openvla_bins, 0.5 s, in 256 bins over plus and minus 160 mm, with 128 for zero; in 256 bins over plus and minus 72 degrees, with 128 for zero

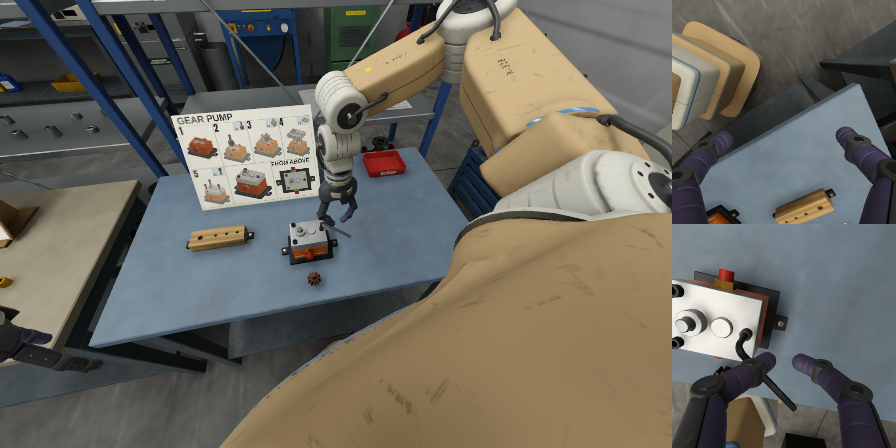R 4 -10 605, -1 62 79, 93 -29 23, 14, tips 0 -16 146, 0 15 146. L -431 202 357, 1 60 80, -95 -25 19, 97, tips 0 57 146, 0 -56 146. Base. Head -41 52. Camera 599, 0 -61 -79

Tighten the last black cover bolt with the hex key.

94 157 106 129 127 127 5 128 134 127 128 123 127 128 128 128 128 128 128 195 128 128 128 128 128 128 128 128 128 128 128
